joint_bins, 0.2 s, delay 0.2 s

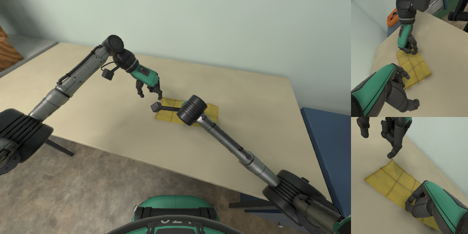R joints 31 18 -47 117 -3 -98 56, 460 -43 799, 0 0 -100, 99 -15 0, 0, tips 13 42 124, 17 51 125, 7 43 69, -10 40 62, -21 39 56. L joints 64 31 -48 79 86 -86 -64, 546 107 853, 5 5 -100, 14 99 6, 39, tips 15 -10 124, 15 -85 125, 6 -44 74, -10 -40 67, -21 -39 60. Torso joints 215. Base. Head 0 45. Camera 148 0 1254, 58 0 -81, 0 -100 0

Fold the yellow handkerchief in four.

128 131 133 129 131 127 126 22 128 122 128 128 134 128 128 128 128 128 128 129 128 128 129 128 128 128 128 128 128 128 105 128 128 128 128 128 128 128 128 128 128 128 128 128 128 128 128 128 128 128 128 128
